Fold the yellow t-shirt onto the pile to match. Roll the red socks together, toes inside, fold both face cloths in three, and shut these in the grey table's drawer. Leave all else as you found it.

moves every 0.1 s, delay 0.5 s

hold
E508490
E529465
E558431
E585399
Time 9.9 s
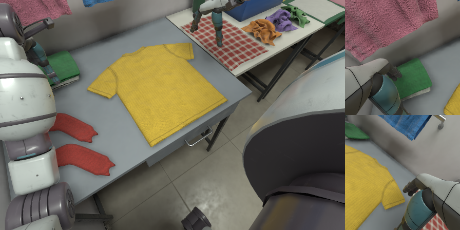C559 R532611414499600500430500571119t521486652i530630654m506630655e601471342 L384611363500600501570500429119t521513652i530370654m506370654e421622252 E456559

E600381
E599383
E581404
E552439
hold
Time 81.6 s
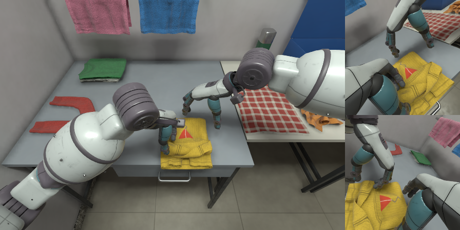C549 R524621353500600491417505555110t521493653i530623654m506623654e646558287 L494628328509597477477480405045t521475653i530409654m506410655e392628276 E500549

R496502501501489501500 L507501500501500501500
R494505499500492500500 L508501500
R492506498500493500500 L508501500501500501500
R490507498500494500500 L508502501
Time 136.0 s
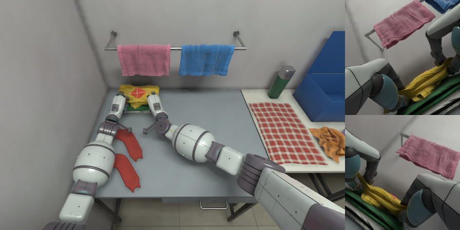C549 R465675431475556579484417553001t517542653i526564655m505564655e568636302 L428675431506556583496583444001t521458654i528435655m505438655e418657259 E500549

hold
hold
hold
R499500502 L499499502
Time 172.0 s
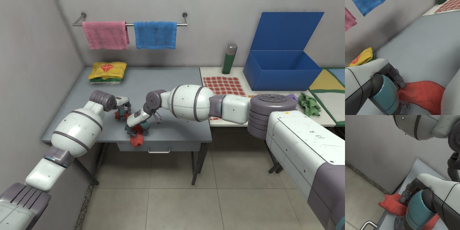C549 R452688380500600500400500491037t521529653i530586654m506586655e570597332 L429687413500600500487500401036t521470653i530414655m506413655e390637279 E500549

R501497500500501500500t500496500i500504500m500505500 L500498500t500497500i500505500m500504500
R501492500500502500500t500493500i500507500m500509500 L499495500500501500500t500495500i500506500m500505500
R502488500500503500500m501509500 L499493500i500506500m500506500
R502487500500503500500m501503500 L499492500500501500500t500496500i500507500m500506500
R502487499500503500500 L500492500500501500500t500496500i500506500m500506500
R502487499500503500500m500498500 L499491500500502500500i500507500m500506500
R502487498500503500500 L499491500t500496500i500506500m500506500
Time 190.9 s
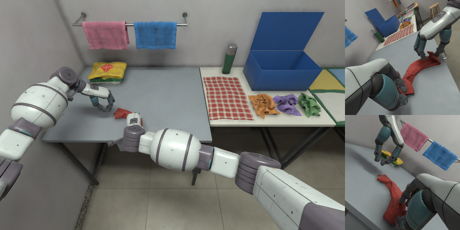C549 R449682385495593536487464592036t521530653i530586655m506586654e566635304 L406670410500600500410500457004t521454653i530430654m506430654e375615292 E500549

R500500493520500503500e497508490
R501501494520500503500
R501502494518500502500
R501503495515500502500
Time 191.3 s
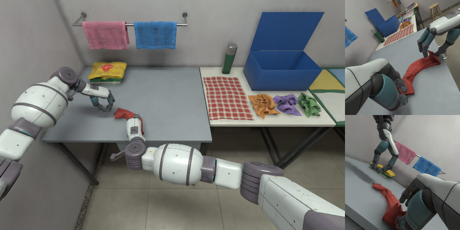C549 R449680383491579560489439579036t521530653i530586655m506586654e568639298 L406669410500600500410500457004t521454653i530430654m506430654e375615292 E500549

R500501497512500502500
hold
hold
hold
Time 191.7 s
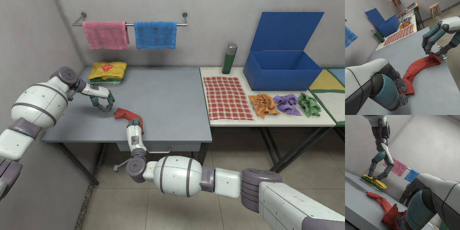C549 R449679381488557581492418557036t521530653i530586655m506586654e567643293 L406669410500600500410500457004t521454653i530430654m506430654e375615292 E500549

hold
hold
hold
hold
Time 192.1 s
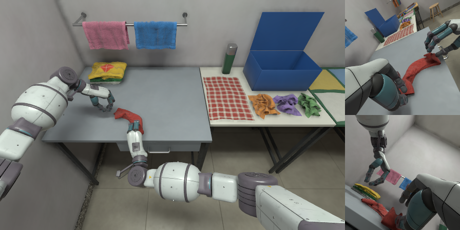C549 R450679379487546588494411545036t521530653i530586655m506586654e565644292 L406670410500600500410500457004t521454653i530430654m506430654e375615292 E500549

hold
hold
hold
hold
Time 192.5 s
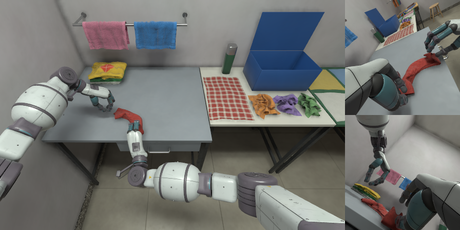C549 R449679380487546588494411545036t521530653i530586655m506586654e565644292 L406670410500600500410500457004t521454653i530430654m506430654e375615292 E500549

hold
R500501497t500502500i500498500m500498500
R501503494499500500500t500505500i500495500m500495500
R501504494498500500500
R501504496498500499500i500495500m500495500
R500503498498500499500t500503500i500495500m500495500
R500504498498500499500i500495500m500495500
R501504498498500500500t500503500i500495500m500495500
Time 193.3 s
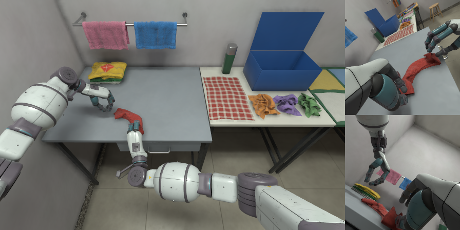C549 R449680379487546588494411546034t521531653i530585655m506585654e565644292 L406670410500600500410500457004t521454653i530430654m506430654e375615292 E500549

R501504497498500500500t500503500i500495500m500495500
R501503497498500500500t500503500i500495500m500495500
R500503497498500500500t500503500i500495500m500495500
R500504498498500500500t500504500
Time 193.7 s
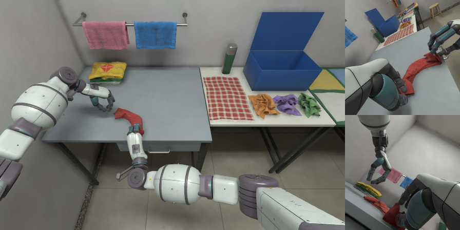C549 R450681377488549587493413548023t521535653i530579655m506579654e566644291 L406670410500600500410500457004t521454653i530430654m506430654e375615292 E500549

R500504498497500499500e501499501
R500501501492500499500t500504500e504497503
R499499503486500498500t500504500
R499498506483501498500t500499500i500499500
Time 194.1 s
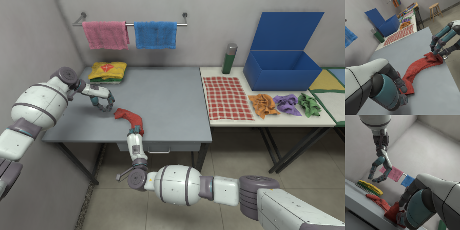C549 R450683376488551585493414550014t521539653i530573655m506573654e566645290 L406670410500600500410500457004t521454653i530430654m506430654e375615292 E500549

R499498506482500497500t500504498i500495498m500497499
R499498507482500498500t501509497i500491497m500495498e503494510
R499499507483500498500t501511497i500491497e501492512
R499500507483500498500t501509498m500497499e498492512
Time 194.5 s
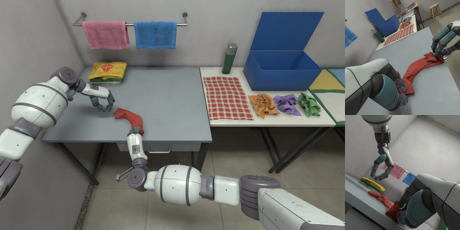C549 R450684376488557581492418557007t522543653i530570655m506570654e567645290 L406670410500600500410500457004t521454653i530430654m506430654e375615292 E500549

R498499507483500498500e497491512
R499499507482500498500t501504499
R499502505482500497500t501502499i500497499
R500501506482500497500t501500500i500498500m500500501
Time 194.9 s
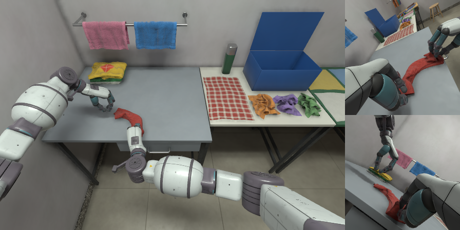C549 R450684378491576565490435575000t522548651i530564653m506567653e569643292 L406669410500600500410500457004t521454653i530430654m506430654e375615292 E500549

R499501507482500498500t500498501i500499500m500501501
R500501507482500498500t500498501i499500500e492488516
R499502506483500498500t500498501e490488517
R499502506483500497500
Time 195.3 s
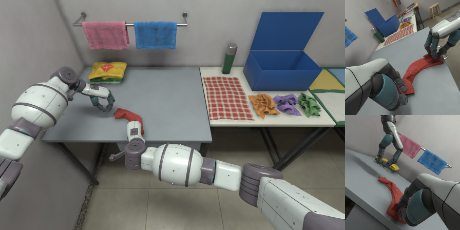C549 R449685379493589545488455588000t521550651i530564653m506565653e568640297 L406670410500600500410500457004t521454653i530430654m506430654e375615292 E500549

R499503505483500497500t500498501i500501501
R500500504489500498500
hold
Rm500500501
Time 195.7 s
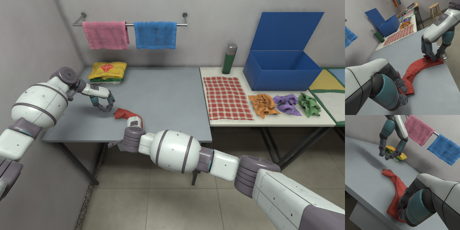C549 R449686381497598522486478597000t521548652i530565654m506566654e565636302 L406670410500600500410500457004t521454653i530430654m506430654e375615292 E500549

hold
hold
R500500499505501501500i501500500
R500500497510500502500
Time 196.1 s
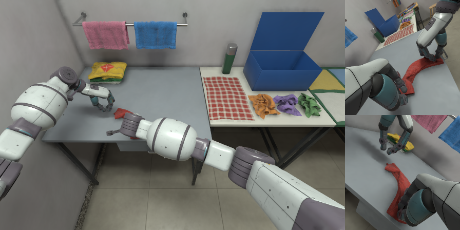C549 R449687382500600503485497599000t521546653i529565654m506566654e560632307 L406669410500600500410500457004t521454653i530430654m506430654e375615292 E500549

R500500496514500502500
R501499496516500502500e511508489
R500499496518500502500e510508488
R500499497518500503500e509509487
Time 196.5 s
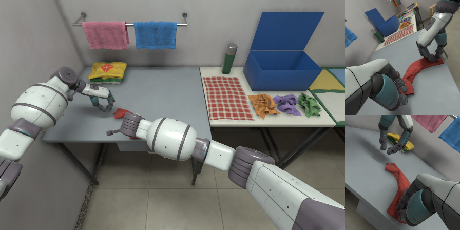C549 R449687382500600504486496599000t521546653i529565654m506566654e560632308 L406669410500600500410500457004t521454653i530430654m506430654e375615292 E500549

R499499497518500503500
R500500497518500503500
R500499499518499502500
R500500500516499502500
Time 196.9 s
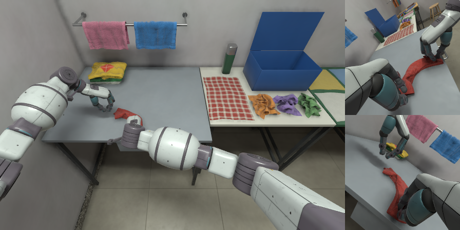C549 R449686381497597523487477596000t521546653i530565654m506566655e563635304 L406669410500600500410500457004t521454653i530430654m506430654e375615292 E500549

R499500502516500502500e500505493
R499501502515500502500
R499501503515500502500
R499500502513500502500
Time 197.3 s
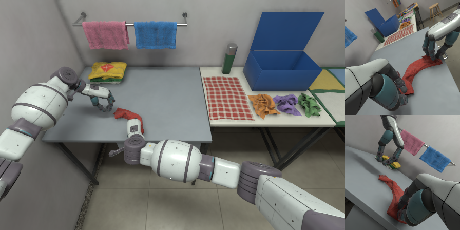C549 R449686381494589545488454588000t521546653i530565654m506566655e566639299 L406670410500600500410500457004t521454653i530430654m506430654e375615292 E500549

R499500503512500502500
R499500503511500501500
R500502503509500501500
R500501502508500501500
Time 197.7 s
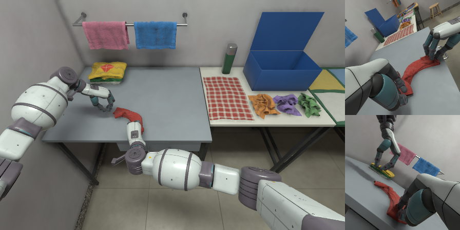C549 R449685383491577563489437577000t521546653i530565654m506566655e567641295 L406670410500600500410500457004t521454653i530430654m506430654e375615292 E500549

R500501502506500501500
hold
hold
R500500500501500500500
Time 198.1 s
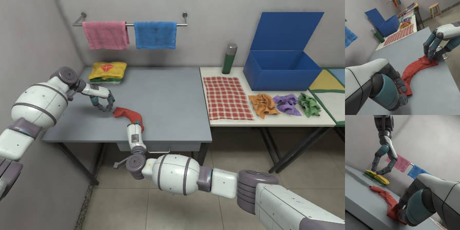C549 R448685384490566574491425565000t521546653i530565654m506566655e565643293 L406669410500600500410500457004t521454653i530430654m506430654e375615292 E500549

hold
hold
R500497499497500500500
R500494499493500499500t500496500i500505501m500505500e506496505
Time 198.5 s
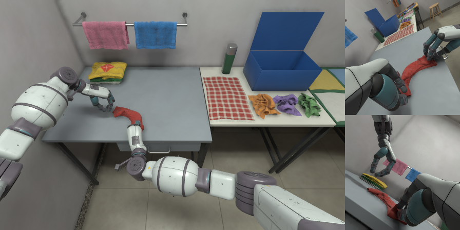C549 R448685385489561579492421560000t521546653i530565654m506566655e564644293 L406670410500600500410500457004t521454653i530430654m506430654e375615292 E500549

R500492500490500499500t500489500i500514501m500514500
R500491502487500498500t501485500i499518500m500515499
R499492503484500498500i499516499m500515500
R499492503483500498500
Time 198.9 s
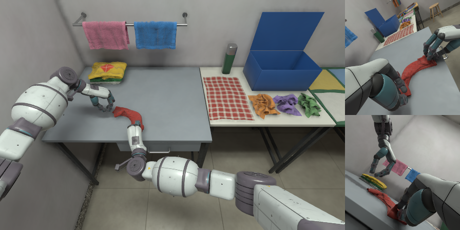C549 R448685385489560579492420560000t521546653i530565654m506566655e564644293 L406670410500600500410500457004t521454653i530430654m506430654e375615292 E500549

R500495502482500498500e501491511
R500497502482500497500t500499500e500490513
R500498504483500497500
R499500504483500498500
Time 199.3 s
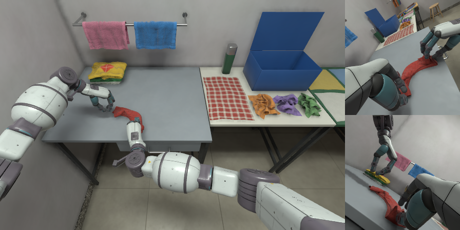C549 R448682385491574567490432573029t521532653i530582655m506581654e566642295 L406669410500600500410500457004t521454653i530430654m506430654e375615292 E500549

R499500505482500498500e494489514
R499500506482500498500e492487516
R499501506483500498500e491488515
R500503505485500498500e490490512
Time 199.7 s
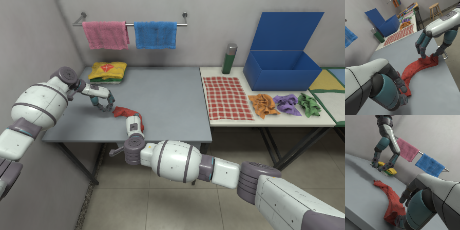C549 R448681385494588547488452587035t522530653i529586654m506586654e566638300 L406670410500600500410500457004t521454653i530430654m506430654e375615292 E500549

R500502504488500498500e492492510
R500501503491500499500
hold
R500500501
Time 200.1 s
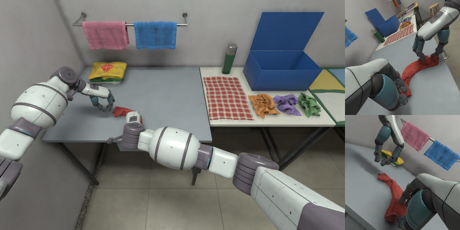C549 R448682386496596528487472595036t522530653i529586654m506586654e564635304 L406669410500600500410500457004t521454653i530430654m506430654e375615292 E500549

hold
hold
hold
R500500498t500503500i500498500m500496500
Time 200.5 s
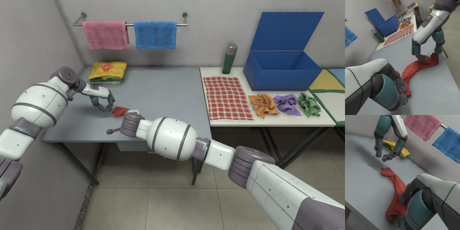C549 R448683387498599512486488598036t522530653i529586654m506586654e560632308 L406670410500600500410500457004t521454653i530430654m506430654e375615292 E500549

R500500496501500500500t500505500i500497500m500495500
R501500496m500495500
R501501497501500500500t500504500i500497500m500495500
R501501498t500503500i500497500m500495500
R500502497t499503500i500497500m500495500
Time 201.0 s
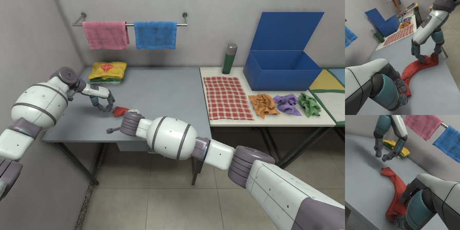C549 R448683387498599512486487598036t522530653i529586654m506586654e560632308 L406670410500600500410500457004t521454653i530430654m506430654e375615292 E500549

R500501497t499504500i500497500m500495500
R500501497i500497500m500495500
R500501497t500504500i500497500m500495500
R500502497t500504500i501497500m500495500
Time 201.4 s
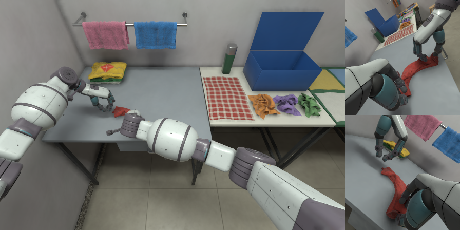C549 R448683386498599514486486598025t522535653i529582654m506579655e561632307 L406670410500600500410500457004t521454653i530430654m506430654e375615292 E500549

R500502498t500504500i501497500m500495500
R501502498t500504500i500497501m500495500
R501501498t500504500i500497501m500494500
R500501498t500504500i500496500m500494500
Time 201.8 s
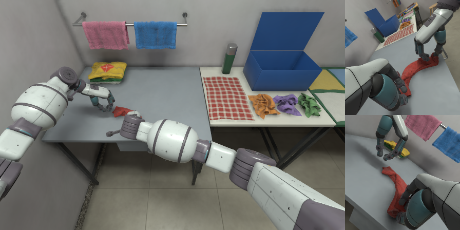C549 R448684384498599514486486598016t521539653i529578654m506573655e561633306 L406670410500600500410500457004t521454653i530430654m506430654e375615292 E500549

Rt500504500i500493500m500494500
Rt500504500i500494500
Rt500504500i500494500
Rt500505500i500493499
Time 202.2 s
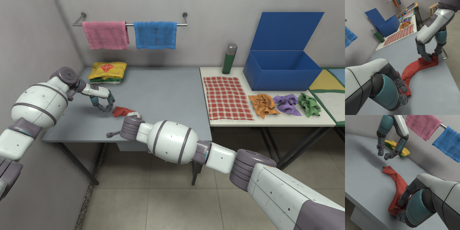C549 R448684383498599514486486598007t521544653i530575655m506567655e561633306 L406670410500600500410500457004t521454653i530430654m506430654e375615292 E500549

Rt500506500i500493499
Rt500505500i500493499
Rt500508497i499494498m501497498
Rt501513496i499491497m501496498
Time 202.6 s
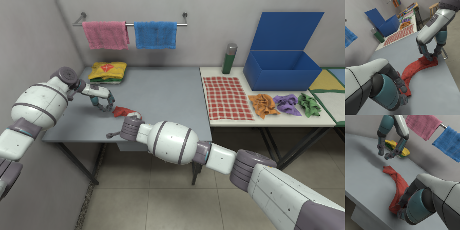C549 R448684383498599514486486598000t522548654i530568655m505562655e561634306 L406670410500600500410500457004t521454653i530430654m506430654e375615292 E500549

Rt501517494i499489496m501495497
hold
hold
R501498501498500499500i499489496
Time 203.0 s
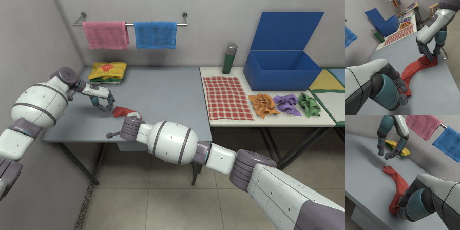C549 R448684383498599514486486598000t522548655i530566656m506562655e561634306 L406670410500600500410500457004t521454653i530430654m506430654e375615292 E500549

R501496502495500499500
R500494503493500499500
R499494504491500499500
R499494505489500498500
R500493507488501498500e490487514
R500495509486501498500
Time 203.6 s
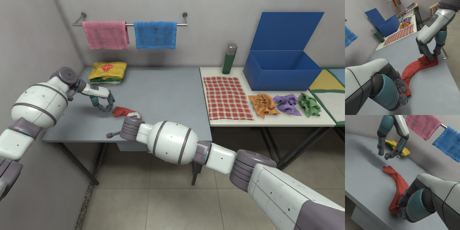C549 R448684383498599513486487598000t522548654i530566656m506561655e561633306 L406670410500600500410500457004t521454653i530430654m506430654e375615292 E500549

R499495512485500498500
R498496515483500498500
R497497517483500498500
R498499518482500498500
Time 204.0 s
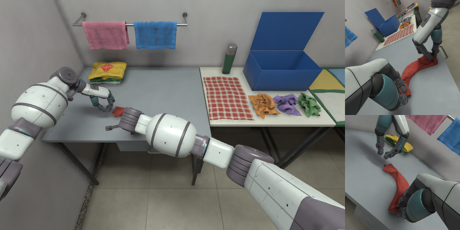C549 R448682384500600499486501599000t522548654i530566656m506561655e557629310 L406670410500600500410500457004t521454653i530430654m506430654e375615292 E500549

R497500518482500498500
R498502517483500497500e467469519
R498504516484500498500e467464520
R499505515486500498500e467464518
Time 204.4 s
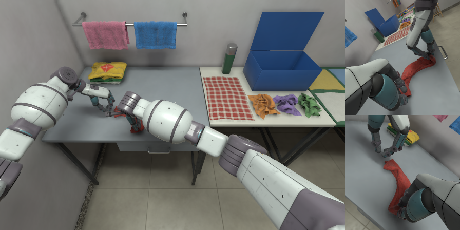C549 R448680387503598480486520597000t522548654i530566656m506561655e551625315 L406669410500600500410500457004t521454653i530430654m506430654e375615292 E500549

R499506513488501498500e464467513
R499507511490501498500e461470508
R499505511492500499500e457470504
R498505510493500499500e449468499
